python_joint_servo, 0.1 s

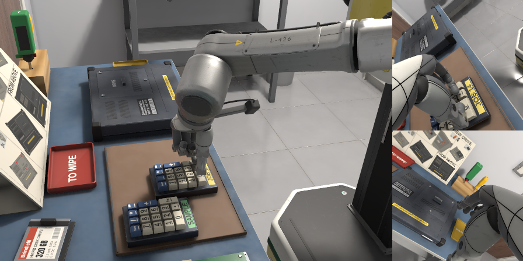R joints 92 71 -59 113 -101 87 -117, 562 -178 257, 0 0 -100, 100 0 0, 104, tips 9 -10 133, 25 112 135, 7 113 135, -11 113 131. L joints 89 67 -93 90 129 -58 -61, 657 292 47, -1 13 -99, -3 99 13, 8, tips 17 -33 123, 18 -68 124, 7 -47 80, -11 -44 71. Torso joints 610. Camera 827 956 569, -21 -82 -54, -97 23 2
right.servo_j([1.607, 1.233, -1.034, 1.966, -1.760, 1.521, -2.042])
right.gripper.move(0.104)
right.move_thumb(0.009, -0.010, 0.133)
right.move_index(0.025, 0.112, 0.135)
right.move_middle(0.007, 0.113, 0.135)
right.move_ring(-0.011, 0.113, 0.131)
left.servo_j([1.551, 1.167, -1.623, 1.562, 2.257, -1.015, -1.066])
left.gripper.move(0.008)
left.move_thumb(0.017, -0.033, 0.123)
left.move_index(0.018, -0.068, 0.124)
left.move_middle(0.007, -0.047, 0.080)
left.move_ring(-0.011, -0.044, 0.071)
torso.move(0.610)

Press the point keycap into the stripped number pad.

right.servo_j([1.606, 1.232, -1.035, 1.965, -1.760, 1.521, -2.042])
left.servo_j([1.539, 1.160, -1.632, 1.561, 2.254, -0.997, -1.073])
left.move_middle(0.007, -0.047, 0.079)
